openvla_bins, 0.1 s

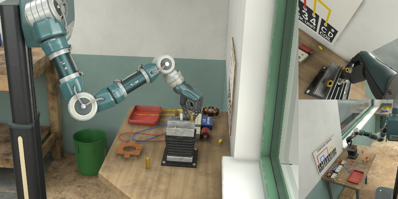R 155 60 1664, 0 94 34, 99 6 -15, 1, tips 15 35 124, 17 58 125, 7 44 69, -10 40 61, -21 39 56. Base. Camera 829, 0 -93 -36

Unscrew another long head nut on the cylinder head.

128 128 128 127 86 110 0 128 128 128 128 128 128 128 128 127 128 128 128 128 128 128 128 128 128
